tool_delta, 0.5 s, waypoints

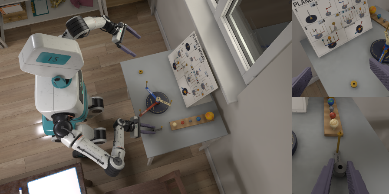R 88 1622 382, 81 59 2, 2 0 -100, 27. L -25 1381 869, 72 68 -17, -20 -4 -98, 128. Base. Camera 1646, 2 93 35, 100 -3 0

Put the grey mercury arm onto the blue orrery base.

R519499487501500499473 B500500500
